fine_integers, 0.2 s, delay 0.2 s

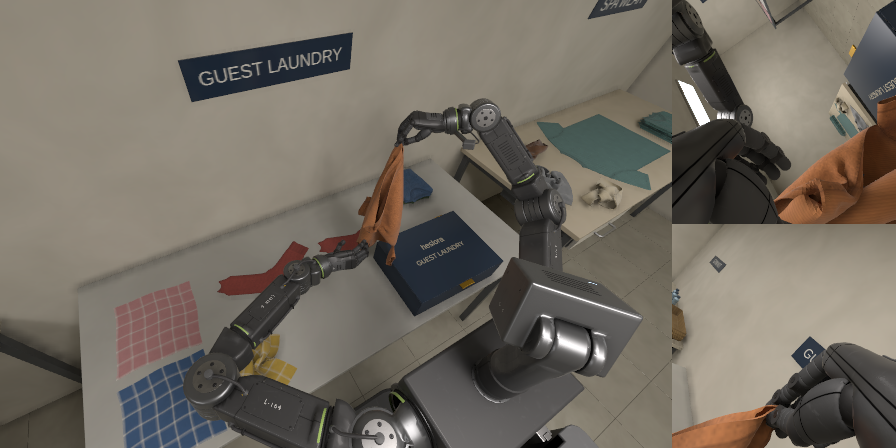R 581 -183 642, 32 44 -84, 49 68 55, 0, tips 15 39 103, 19 46 107, 4 36 104, -11 38 102, -24 40 91. L 498 -13 392, 65 -74 -16, 74 66 -8, 48, tips 13 -9 104, 17 -70 105, 3 -70 105, -11 -70 102, -23 -72 92. Base. Camera 86 314 1116, 54 -34 -77, -49 -87 5
58130,-18340,64198,8817,27123,8039,0,1479,3921,10306,1908,4580,10658,360,3599,10412,-1062,3784,10175,-2368,4013,9128,49809,-1326,39187,6743,16510,-6808,4844,1272,-880,10418,1739,-6997,10548,344,-6971,10499,-1083,-7023,10189,-2309,-7235,9207,0,0,0

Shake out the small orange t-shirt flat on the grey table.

58345,-18288,64219,7920,27576,8186,3,1990,7701,7240,1488,1531,8957,494,2537,9701,-1059,3768,10166,-2361,4010,9128,49919,-2098,38898,7720,15854,-6724,4850,1274,-885,10420,1792,-7038,10480,342,-6964,10501,-1085,-7027,10186,-2303,-7234,9208,-4,-4,-3
